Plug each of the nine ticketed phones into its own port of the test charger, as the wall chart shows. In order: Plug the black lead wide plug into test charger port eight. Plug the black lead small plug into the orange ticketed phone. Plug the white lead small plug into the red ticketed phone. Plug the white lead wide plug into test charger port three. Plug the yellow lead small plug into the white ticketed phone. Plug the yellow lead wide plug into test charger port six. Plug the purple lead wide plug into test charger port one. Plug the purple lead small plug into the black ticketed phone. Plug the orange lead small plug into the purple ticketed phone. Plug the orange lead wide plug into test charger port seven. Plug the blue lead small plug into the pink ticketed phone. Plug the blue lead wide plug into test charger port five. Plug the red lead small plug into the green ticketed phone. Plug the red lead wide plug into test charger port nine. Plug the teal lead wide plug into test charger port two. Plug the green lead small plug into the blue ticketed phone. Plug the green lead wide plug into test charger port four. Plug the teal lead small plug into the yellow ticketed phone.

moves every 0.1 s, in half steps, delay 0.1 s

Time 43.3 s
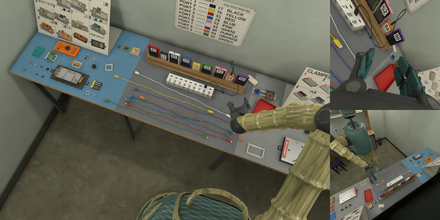C568 R609814381526568569583448520061e625667306

R581488440456472489500e465430454
R582488438457470492500e455438464
R582488438458470495500e455450473
R582488438458468495500
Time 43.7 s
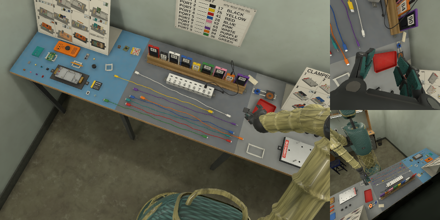C568 R627812367518585550571454553061e620652296

R581488440459466497500
R581488440460466500500
R582488438462466501500
R580488439462466504500
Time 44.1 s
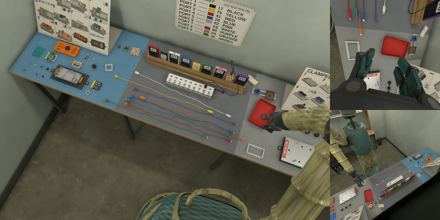C568 R644810354509596527553473580061e616646291

R575488444466466505500
R568490449470470505500
R550492462478478504500
R531494478486486502500
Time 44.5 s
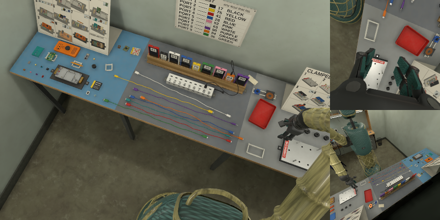C568 R660808342501600505533495594061e621646289

R513496491491492500500
hold
hold
hold
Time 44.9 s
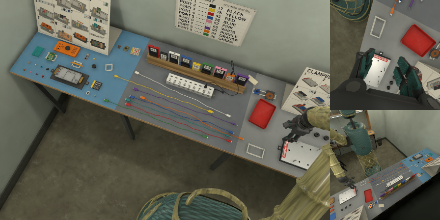C568 R662807340500600500528500596061e622647290

B500500501
B500500506
B500500513
B500500519
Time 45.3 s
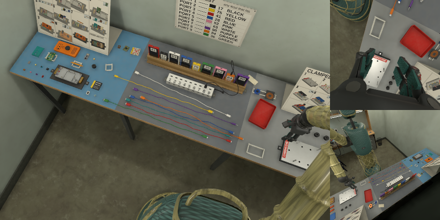C568 R662807341500600500527500596061e621647291

B500500525
B500500532
R497500501 B500500538
B500500543
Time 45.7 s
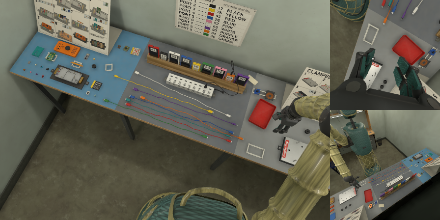C568 R649807354500600500518500598061e615647298

B500500548
R499498502 B500500554
B500500559
R497500501 B500500563
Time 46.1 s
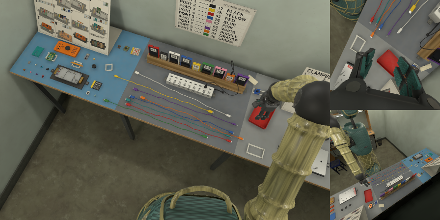C568 R626807373500600500503500600061e601648312

B500500567
B500500571
R498498499 B500500574
B500500577
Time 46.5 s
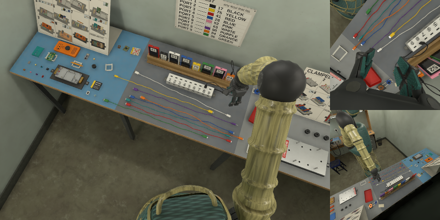C568 R590807392500600500482500598061e580648327

B500500579
B500500581
R498500499 B500500582
B500500583
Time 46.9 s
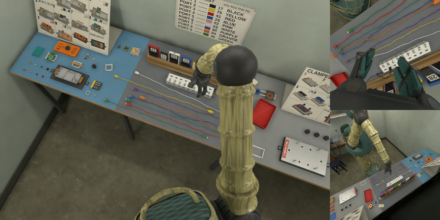C568 R551807404500600500461500592061e551648339

B500500583
B500500583
B500500583
B500500581
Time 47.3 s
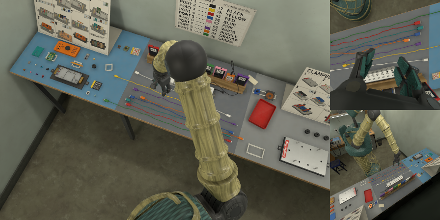C568 R496807405500600500437500577061e518648343

B500500579
B500500577
B500500574
B500500570
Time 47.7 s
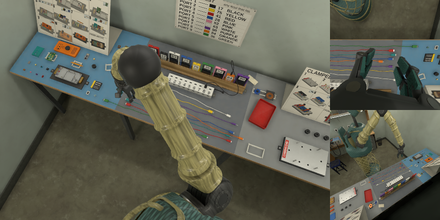C568 R451807394500600500420500560061e487648339

B500500567
B500500563
B500500559
R502498501 B500500554
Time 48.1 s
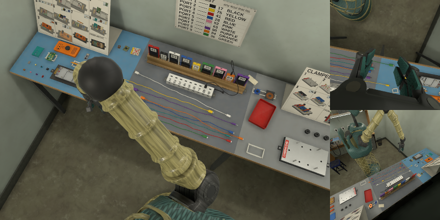C568 R420807379500600500410500544061e462648330

B500500548
B500500543
B500500538
B500500531
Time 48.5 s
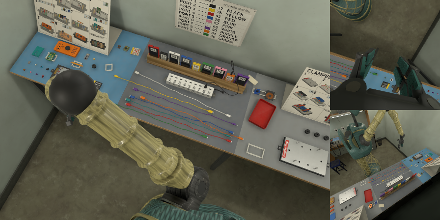C568 R394807360500600500404500529061e445648320

R502500501 B500500525
B500500519
B500500512
R502500501 B500500506
